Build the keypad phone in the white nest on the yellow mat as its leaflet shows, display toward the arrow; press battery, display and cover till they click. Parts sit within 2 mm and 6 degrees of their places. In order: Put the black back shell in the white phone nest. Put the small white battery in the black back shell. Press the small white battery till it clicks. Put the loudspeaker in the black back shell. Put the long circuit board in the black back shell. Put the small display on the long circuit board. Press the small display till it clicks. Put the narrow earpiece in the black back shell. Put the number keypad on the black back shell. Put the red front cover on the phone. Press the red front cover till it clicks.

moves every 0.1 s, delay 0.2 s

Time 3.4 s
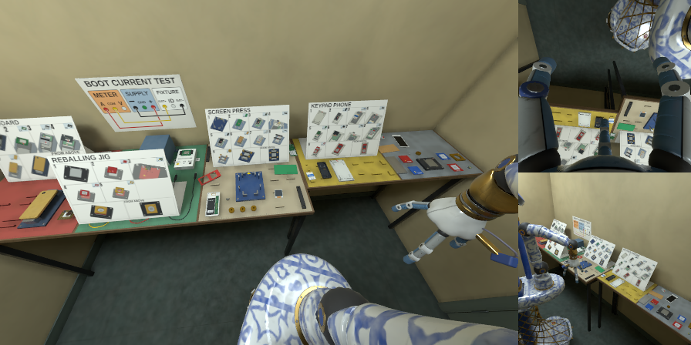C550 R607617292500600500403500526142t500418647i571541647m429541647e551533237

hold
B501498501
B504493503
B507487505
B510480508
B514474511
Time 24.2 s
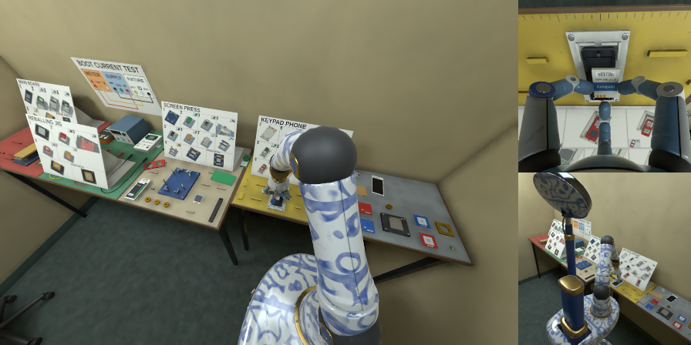C550 R525672363506598519431490571033t500474633i523515633m483510630e526550297

hold
R500500500
hold
hold
hold
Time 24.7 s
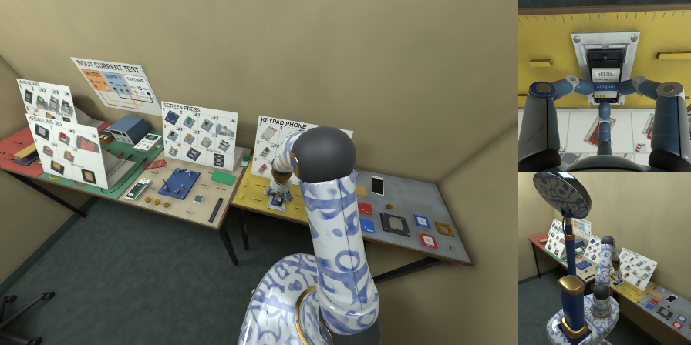C550 R526674363506598519431491572033t500474633i523515633m483510630e526551299

hold
R500504501499499501500
R500507501498498501500
R500509501498498501500
R500508500498499501500
R500506500499499501500
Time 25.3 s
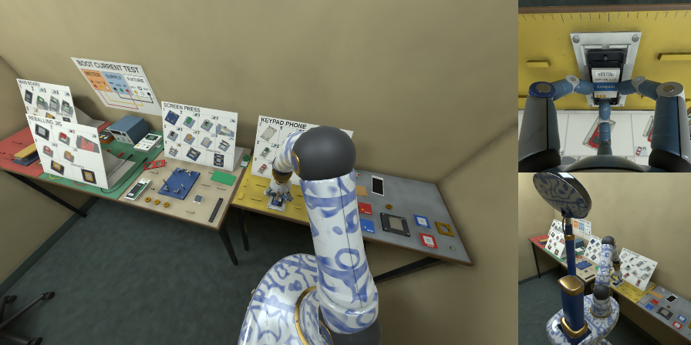C550 R526676363505598517430491571033t500474633i523515633m483510630e527553301

R500504500i495493497
R500502500
hold
hold
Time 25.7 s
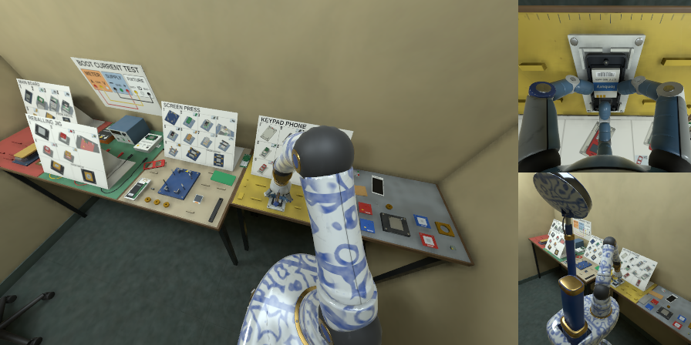C550 R526679363504599516429492570033t500474633i523515633m483510630e528554303

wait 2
R500501500t500502499i498497498
Rt500500499i499500500
Rt500499500i501500500m499501500
R500500500t500498500i502501500m498501500
R500499500t500497500i503501500m497502500
R500499500499500500500t500496500i504502500m497502500
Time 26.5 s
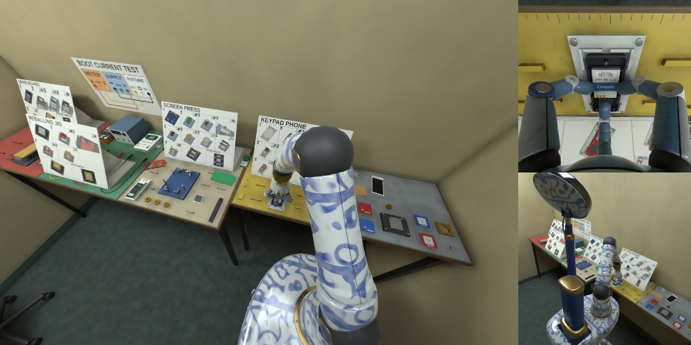C550 R526679363504599516429491570033t500474632i523515633m483510630e528554303

R500498501496500501500m496502500e500503502
R500497501492500502500i501500500m495503501
R500497501490499503500m495503502
R500497501490499503500i499499500m496502502
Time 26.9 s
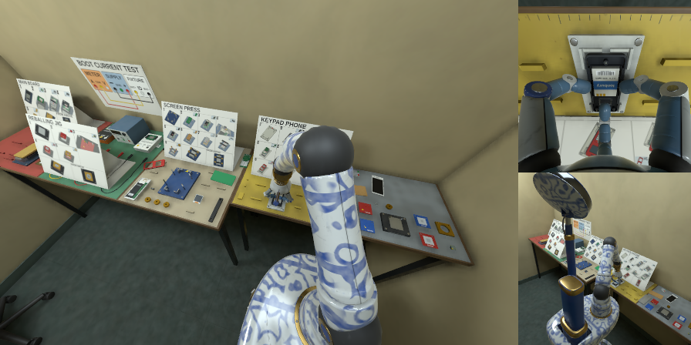C550 R526678364503599514429493570040t500470632i526517633m480512630e528554303

R501498500493500502500i499499500
R500499500
hold
hold
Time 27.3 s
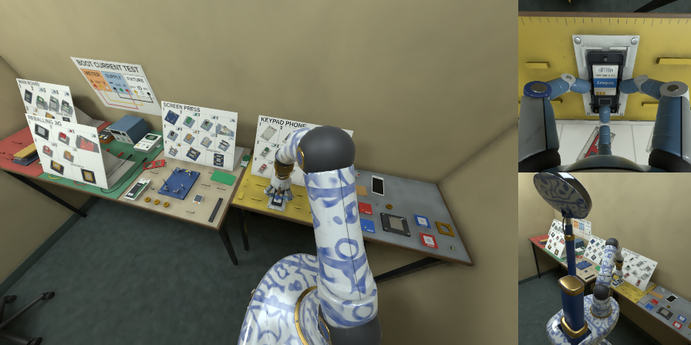C550 R526677363500600500429500570044t500470632i526516633m475515632e531556306

R500501498t500501500i498498500m502499500
R499501497t500506500i496497500m504498500
R499500496t500509500i496497500
R499500496t500505500i496497500m504498500
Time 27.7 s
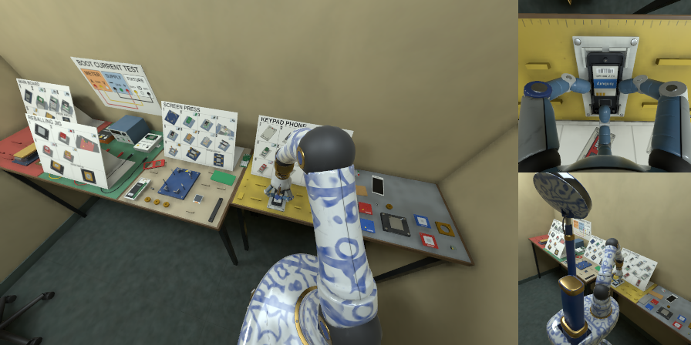C550 R526677363500600500429500570041t500471632i524514633m476514632e531556306

R499500496t500503500i496497500m504498500
R498500496t500502500i496498500m504498500
R498500496
R499501496t500499500m500499500
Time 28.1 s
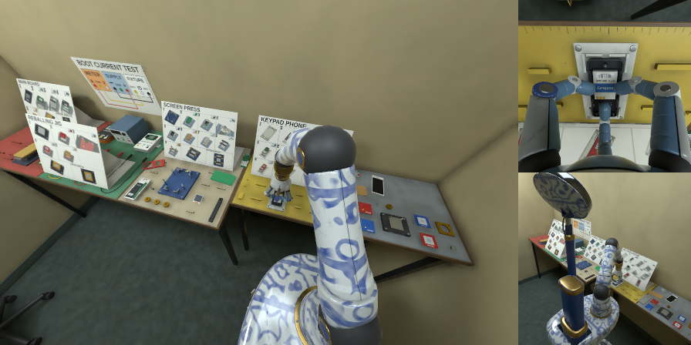C550 R525677361500600500429500570031t500477632i520511633m480512632e530556306

R500503497t500500501m500499500
R500505499t500499500m500499500
R500506500i499499500m501500500
R500506500t500501500i500500501
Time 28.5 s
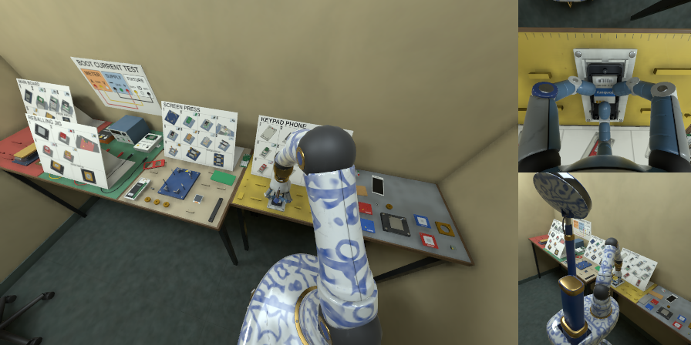C550 R525678360500600500429500570027t500477633i518511633m481510632e530555305

R500507500t500501500i499500500
R500509500
hold
R500508500
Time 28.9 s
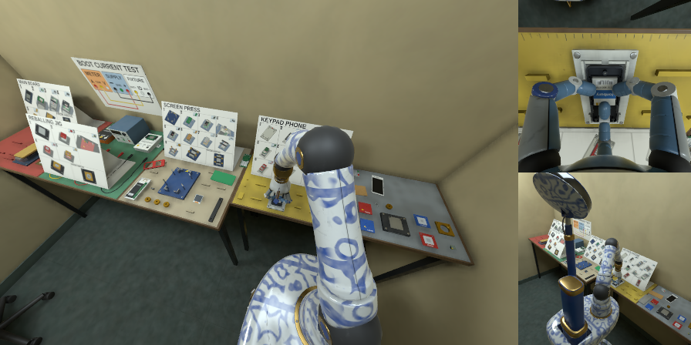C550 R525680360500600501429499570026t500479631i518510632m482510631e530556307

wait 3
R500500500
R500491500t500498502i501501502m499501502
R501479499i502501501m498501501
R503468498500501500500i502501501
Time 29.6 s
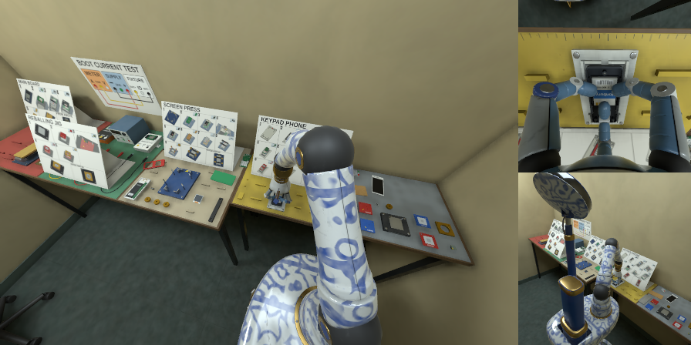C550 R525678360500600500429500570026t500479632i517510632m482510632e530555305

R508456496500503500500i502501500m499501500
R516449492500506500500
R529453484500511500500
R541464478499516500500
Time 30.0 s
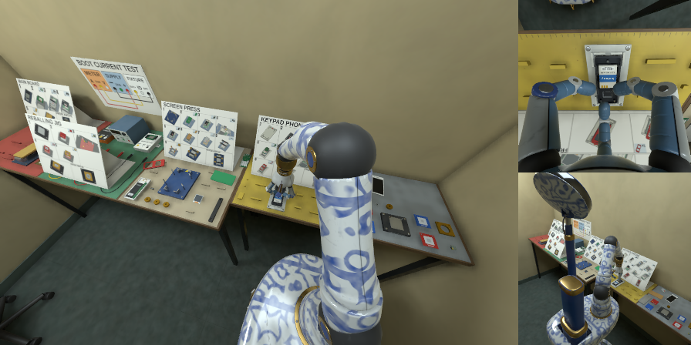C550 R527663359500600501431499573029t500478632i519511633m480511632e532549298

R550479473499519500500
R555491468499521499500
R555498465499522499500
R554500464499522500500
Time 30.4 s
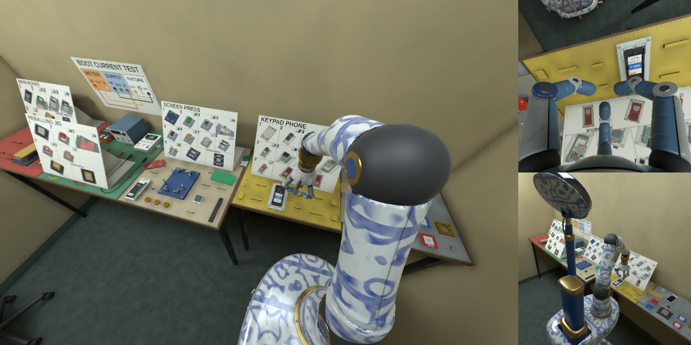C550 R545650349500600502451498587029t500477633i520512632m480512632e540540284

R554500463499522500500
R553500461499521499500
R552500460499521499500
R552500459499521499500
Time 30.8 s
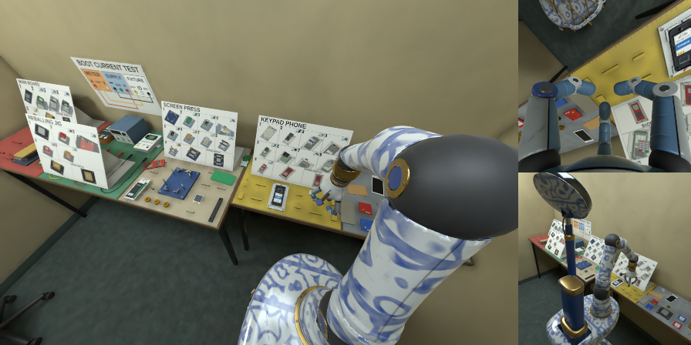C550 R571650331500600501484499599029t500477633i520512632m480512632e548535272

R551501458499521500500
R549501456499521500500
R548500456499520499500
R548500455499520499500
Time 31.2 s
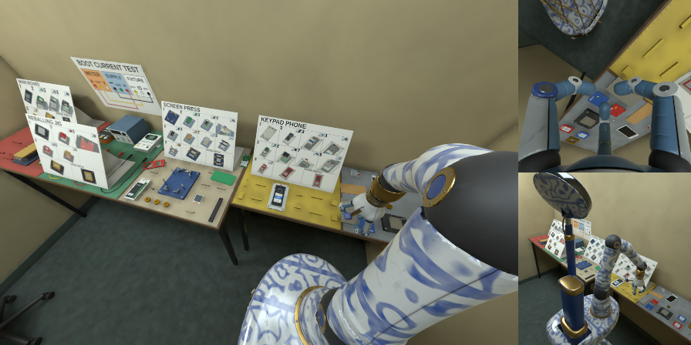C550 R589650316499600501511499599029t500477633i520512632m480512632e552534267

R545501456499519499500
R542501457499518499500
R535500463499515499500e509502508
R528500470499512499500e508502509
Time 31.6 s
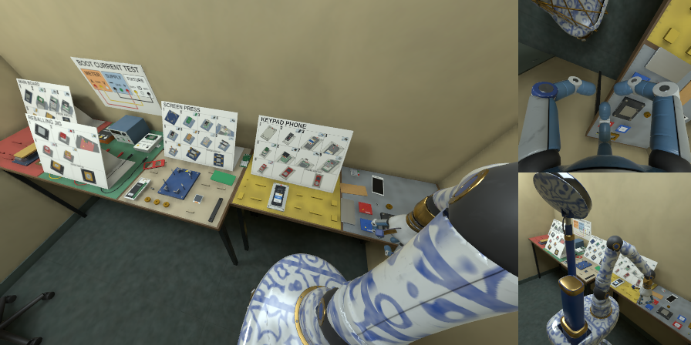C550 R609650297499600501539499592029t500477633i520512632m480512632e556534264

R519501480499508499500
R512501487499505499500
R505500494499503500500
hold
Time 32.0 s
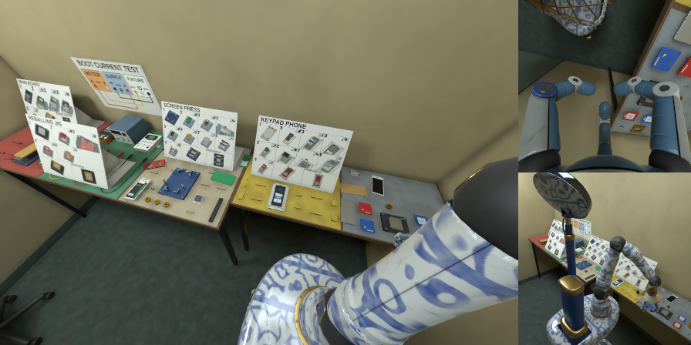C550 R619651286500600501553499585029t500477633i520512632m480512632e560535267

hold
hold
B499503500
B498508500
B496514500
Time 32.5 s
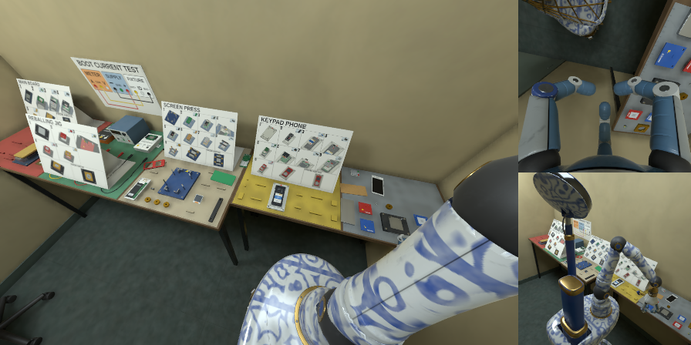C550 R620651285500600500554500584029t500477633i520512632m480512632e560536268

B494519500
B492524500
B491529500
B490534500
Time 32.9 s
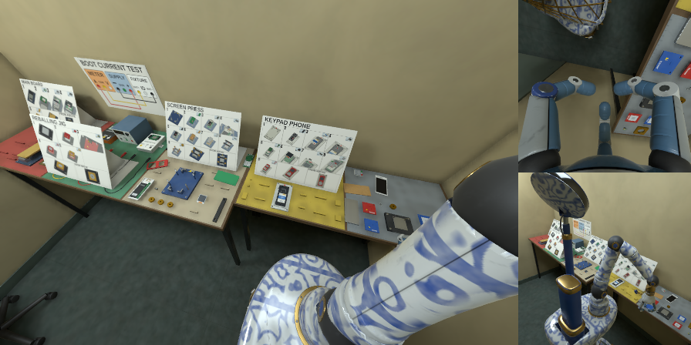C550 R620651285500600500554500584029t500477633i520512632m480512632e560536268

B489538500
B487541500
R501500499 B486544500
B486546500
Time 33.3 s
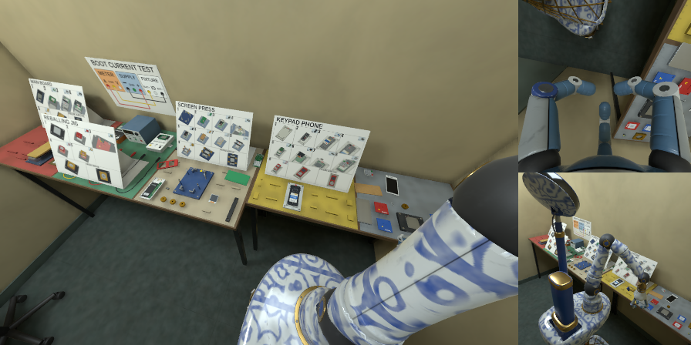C550 R620651285500600500554500584029t500477633i520512632m480512632e558536267

B486547500
B485548500
B486547500
B486547500
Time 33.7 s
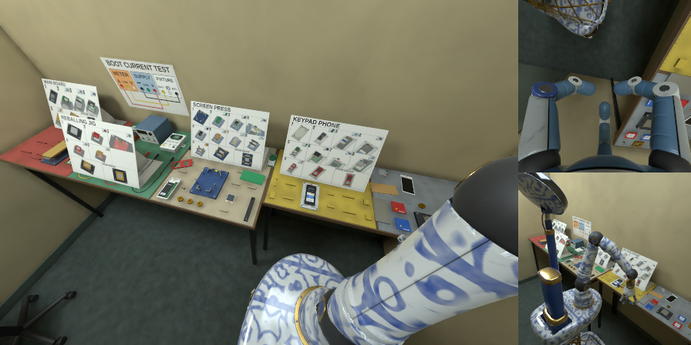C550 R620651284500600500554500584029t500477633i520512632m480512632e558535267

B486545500
B487543500
B488540500
R500500501 B489535500
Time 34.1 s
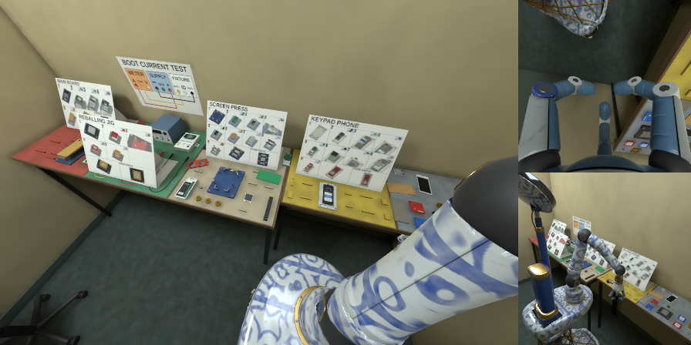C550 R620651284500600500554500584029t500477633i520512632m480512632e561536268

B490531500
B492526500
B494522500
B495516500
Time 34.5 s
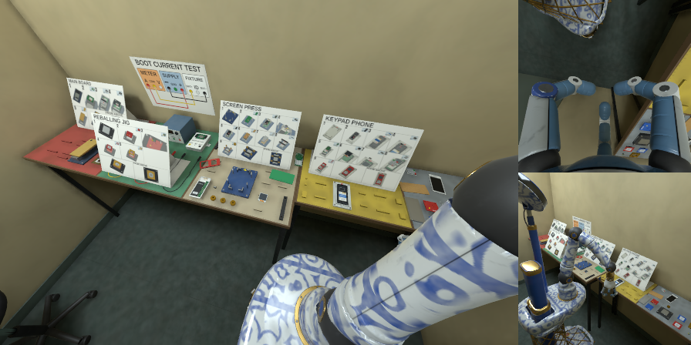C550 R620651285500600500554500584029t500477633i520512632m480512632e561536268

B497511500
hold
B500502500
B500504500
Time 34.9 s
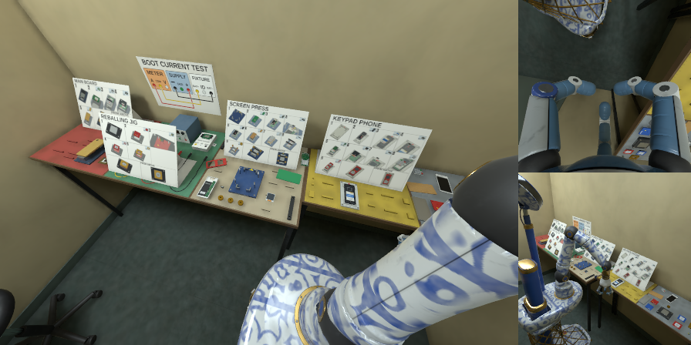C550 R620651285500600500554500584029t500477633i520512632m480512632e561536268

B500507500
B500510500
B500513500
B500517500
